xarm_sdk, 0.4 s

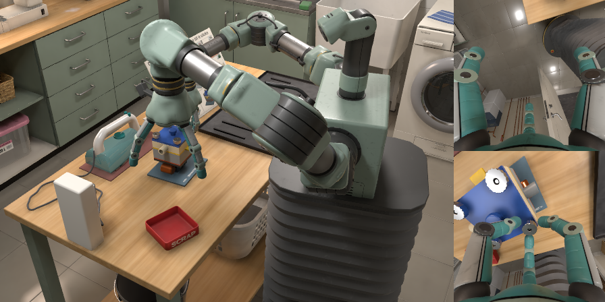R 542 -225 160, 0 0 -100, -93 -36 0, 32, tips 0 -24 147, 21 12 147, -21 12 146. L 347 356 476, 0 0 -100, 0 -100 0, 142, tips 0 82 147, 71 -41 147, -71 -41 147. Base. Camera 12 1121 1060, 23 -79 -57, -96 -28 0
right.set_servo_cartesian([541.6, -225.3, 159.8, 180.0, -0.2, -68.6])
right.set_gripper_position(192)
right.move_thumb(0.0, -23.8, 146.7)
right.move_index(21.1, 12.3, 146.5)
right.move_middle(-20.9, 11.7, 146.4)
left.set_servo_cartesian([347.1, 355.9, 476.3, 179.9, 0.1, 0.0])
left.set_gripper_position(850)
left.move_thumb(0.0, 82.0, 146.6)
left.move_index(71.1, -41.0, 146.5)
left.move_middle(-71.1, -41.0, 146.5)
base.move(0.0, 0.0, 0.0)

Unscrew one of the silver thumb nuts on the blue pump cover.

right.set_servo_cartesian([541.2, -225.1, 159.8, 179.9, -0.2, -134.5])
right.set_gripper_position(190)
right.move_thumb(0.0, -23.9, 146.7)
right.move_index(21.2, 12.4, 146.5)
right.move_middle(-21.0, 11.7, 146.4)
left.set_servo_cartesian([347.2, 355.8, 476.3, 179.9, 0.0, 0.0])
base.move(-0.1, -0.1, 0.0)
